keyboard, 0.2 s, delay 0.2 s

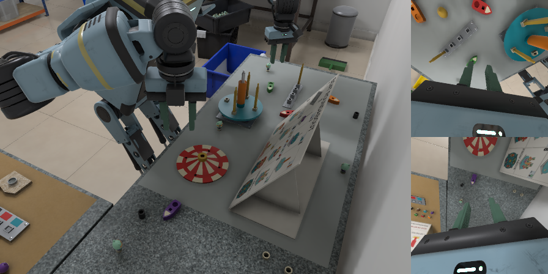R -54 420 515, -1 100 1, 100 1 0, 42. L 273 576 1090, 0 100 0, -98 0 -21, 28. Base. Camera 1549, 0 66 75, 100 0 0

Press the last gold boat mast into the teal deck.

L> d35 f8 w20 q16
